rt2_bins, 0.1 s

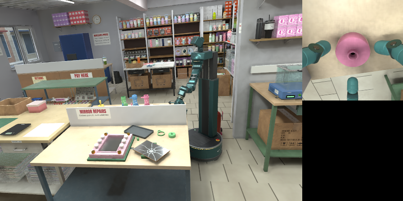R 656 275 50, 0 0 -100, -100 -8 0, 71, tips 0 -44 152, 37 22 152, -38 22 152. Base. Camera 1800 1480 827, -53 -77 -35, -80 59 -9

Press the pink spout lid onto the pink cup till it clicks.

0 128 128 122 127 128 129 136 128 129 128 126 127 128 129 128 128 128 128 128
